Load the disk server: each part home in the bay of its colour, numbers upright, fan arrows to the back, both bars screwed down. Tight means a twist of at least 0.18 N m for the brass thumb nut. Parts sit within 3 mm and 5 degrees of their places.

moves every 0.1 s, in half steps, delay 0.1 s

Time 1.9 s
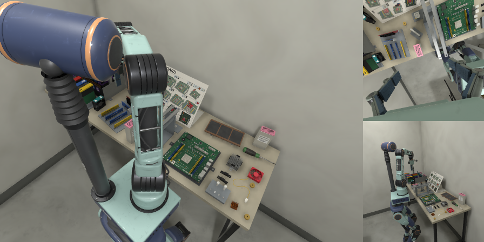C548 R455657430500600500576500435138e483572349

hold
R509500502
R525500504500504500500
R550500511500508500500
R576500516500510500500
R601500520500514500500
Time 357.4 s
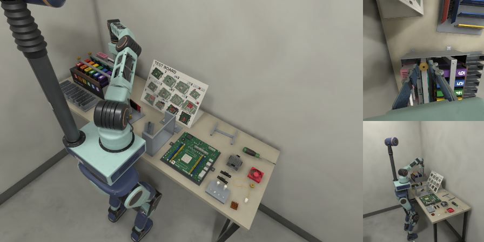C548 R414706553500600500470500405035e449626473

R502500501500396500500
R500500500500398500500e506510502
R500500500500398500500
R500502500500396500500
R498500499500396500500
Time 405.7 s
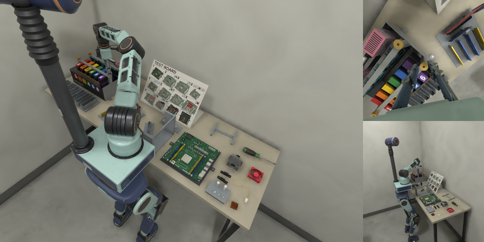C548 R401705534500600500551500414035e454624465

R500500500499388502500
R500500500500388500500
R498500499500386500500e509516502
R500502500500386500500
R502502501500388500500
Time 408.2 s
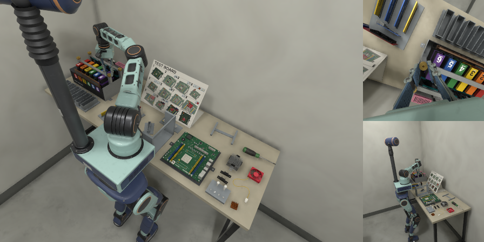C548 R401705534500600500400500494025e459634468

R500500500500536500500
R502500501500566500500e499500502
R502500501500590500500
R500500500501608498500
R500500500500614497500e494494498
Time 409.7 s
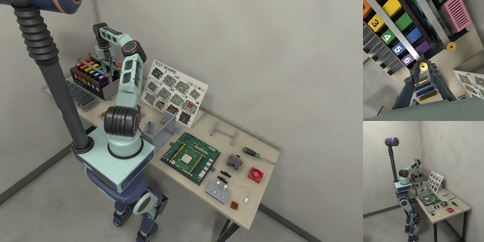C548 R401705533500600499588500547024e456629467

R500500503501614498500e497492498
R500500503501614498500
R500500503501612498500
R500500503501614498500
R500500503501614498500e495490496
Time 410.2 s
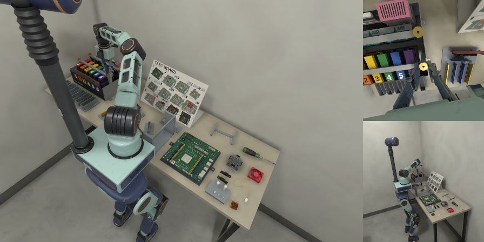C548 R401706533500600499583500445024e455626466

R500500503501612498500
R500500503500612500500
R500500503500614500500e492490497
R500500503501606498500
R500500503501590498500
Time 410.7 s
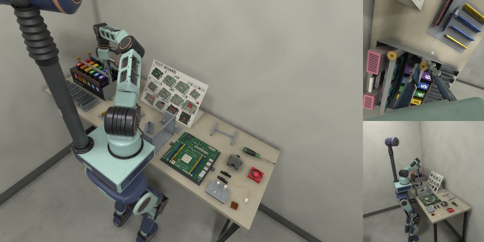C548 R401706533500600500492500400024e454623465

R500500503500562500500
R500500503500530500500
hold
hold
R500500503500500500510
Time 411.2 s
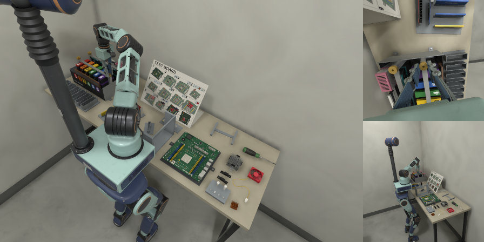C548 R401706533500600500455500411024e452621464

hold
hold
hold
R498500499500498500500
R500500500500478500500e506506502
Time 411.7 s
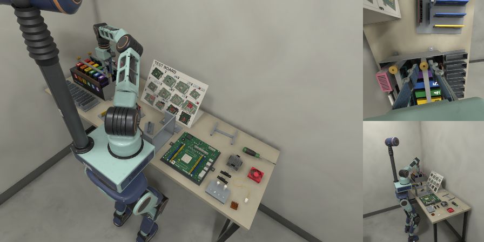C548 R401706534500600500455500411035e452621464

R500500500500452500500
R501500498500426500500
R500500500500408500500e509510502
R500500500500398500500
R500500500500396500500
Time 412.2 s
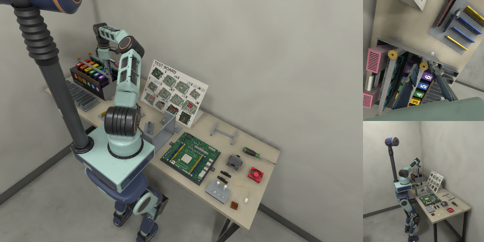C548 R401706534500600500515500401035e454623465

R500500500500394500500e509516505
R500500500500396500500
R502502501500396500500
R498500499500396500500
R498500499500396500500e505512504
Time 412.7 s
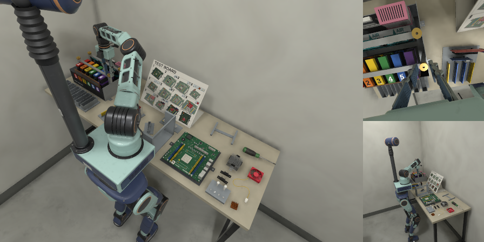C548 R401706534500600500591500459035e455626466

R500500500500396500500
R502500501500394500500
R500500500500396500500e505514504
R500502500500396500500
R500502500500396500500
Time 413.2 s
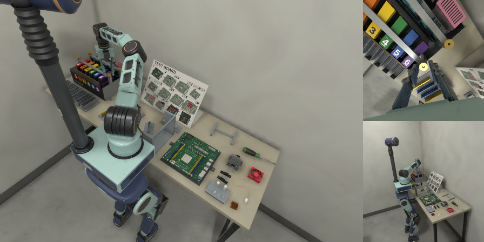C548 R401706534500600500584500554035e457629467

R500498500500396500500
R500500500500398500500e499510504
R500500500500396500500
R501502498500394500500e505512504
R500500500500396500500
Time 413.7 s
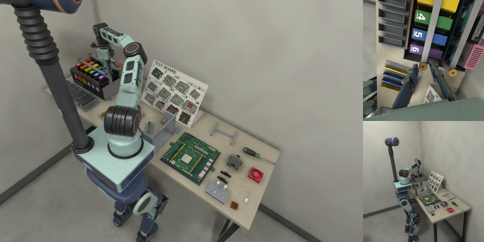C548 R401705534500600500500500600035e458631467

R500500500500398500500
R500500500500394500500e500510503
R500500500500394500500
R500502500500396500500
R500500500500398500500e502508501
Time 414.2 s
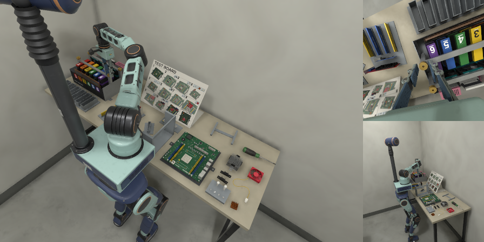C548 R401706534500600500416500555035e458633468

R500498500500412500500
R500500500500428500500
R500500500500456500500
hold
hold
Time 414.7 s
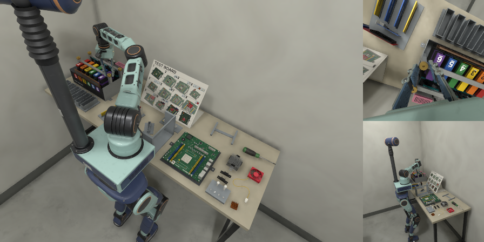C548 R401705534500600500400500494035e458634468

R500500500500500500481
hold
hold
hold
hold
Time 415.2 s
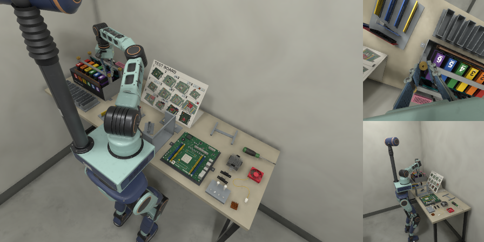C548 R401705534500600500400500494025e458634468

hold
R500500500500504500500
R500500500500536500500e503504500
R500500500500574500500
R500500500500596500500
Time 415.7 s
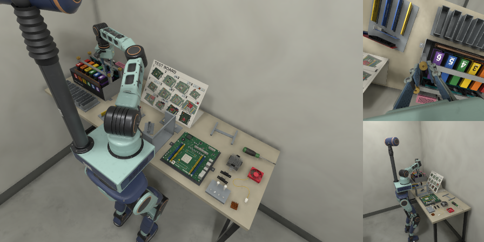C548 R401705534500600500401500513024e458634468

R500500500500600500500e498492499
R500500500500598500500
R500500500500600500500e500498500
R500500500500600500500
R500500500500600500500
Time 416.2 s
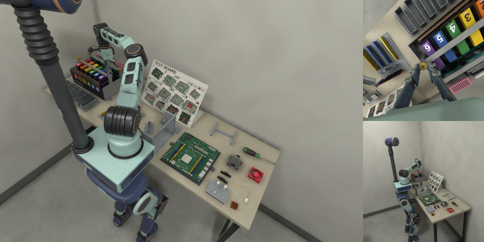C548 R401706534500600500452500588024e458633468

R499500502498602499500
R499500502498602499500e490496500
R499500502501600498500
R499500502500602500500e497496500
R499500502500600500500
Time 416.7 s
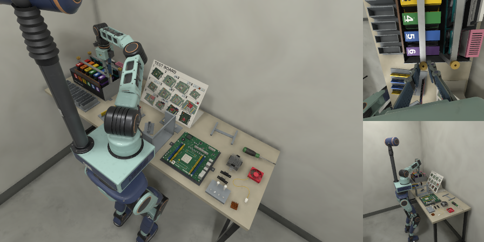C548 R401706533500600500545500589024e457630467

R499498502500600500500
R500498503501600498500e496494499
R499498504501598498500
R500498503500584500500
R500498503501566498500
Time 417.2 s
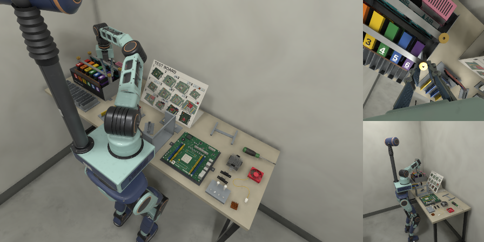C548 R401706533500600499598500518024e457628467

R500498503501554498500
R500498503501550498500
R500498503501548498500e497500500
R500498503501548498500
R502498504501548498500
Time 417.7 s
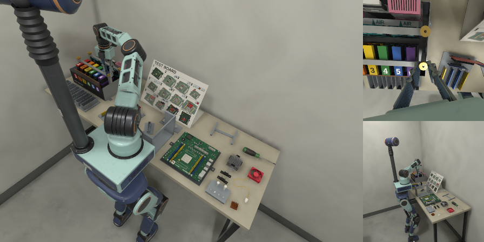C548 R401706533500600499595500468024e456627466

R502498504501550498500
R502498504501550498500
R500500500500496500500
hold
hold
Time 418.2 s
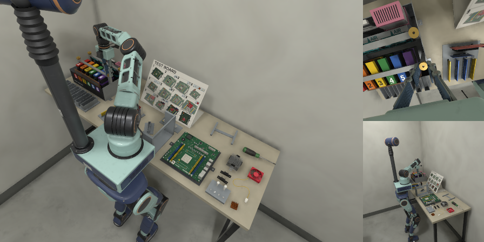C548 R401706533500600500585500447024e456625466

hold
hold
R500500500500508500500
R500500500500518500500
R500500500500522500500
R500500500500522500500
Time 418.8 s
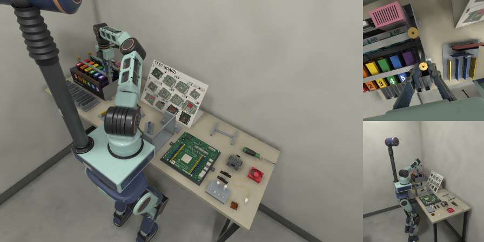C548 R401706533500600500581500441024e455625466

hold
R500500500500506500500
hold
hold
R500500500500502500511
hold
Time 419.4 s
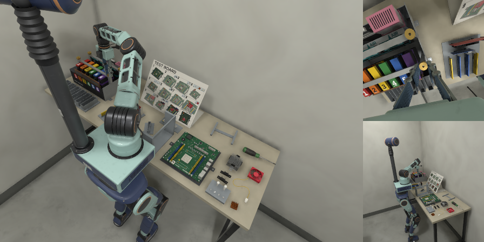C548 R401706533500600500576500436024e455625466

hold
hold
hold
hold
R500484500
R500464500e502490497
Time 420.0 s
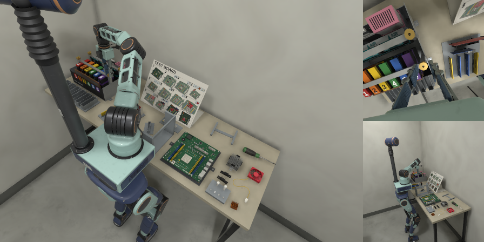C548 R401706533500600499576500435035e455625466

R502436494
R508416483500500500525
R513410457
R520416432e556428468
R529438408e573426458
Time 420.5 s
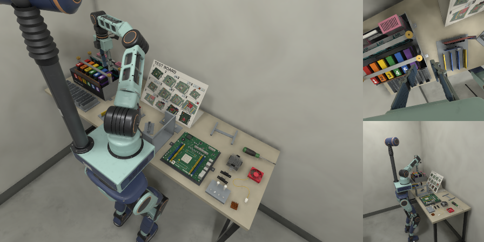C548 R403686527500600500576501435051e459614462

R533462396e579432450
R532480403e567444453
R525492423e548460461
R518500445e531476473
R510502465
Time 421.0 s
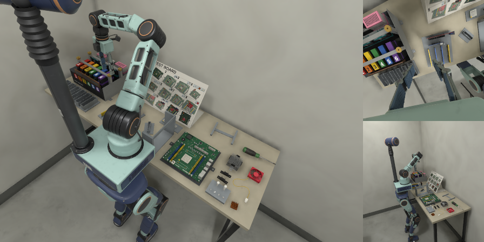C548 R411678503500600501576501435060e478596449

hold
hold
R500502500
hold
hold
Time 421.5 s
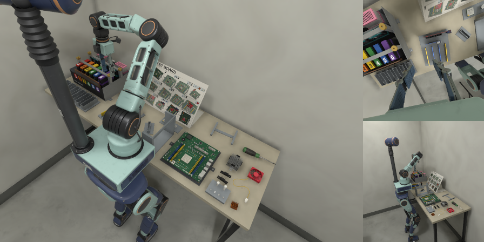C548 R411678500500600500576500435060e480595447

hold
hold
hold
hold
hold
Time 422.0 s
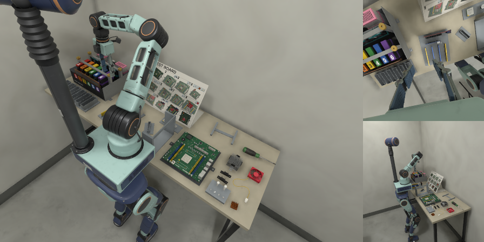C548 R411678500500600500576500435060e480595447

hold
hold
hold
hold
hold
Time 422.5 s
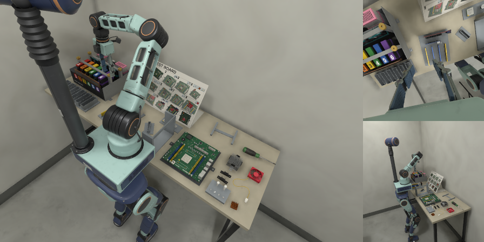C548 R411678500500600500576500435060e480595447

done
